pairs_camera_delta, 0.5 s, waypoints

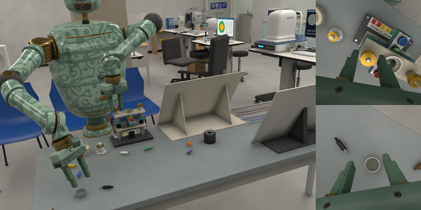R -259 248 937, 38 91 16, -46 33 -82, 52. L -188 13 1260, 6 94 34, 80 -25 54, 35. Base. Camera 603, -7 -94 -34

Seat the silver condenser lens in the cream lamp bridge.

R: position x=+0 y=+0 z=+0 | L: position x=+0 y=-1 z=+1 rotation rx=-2.4 ry=-33.4 rz=-12.2 | base forward=+0 left=+0 turn_left=+0.0
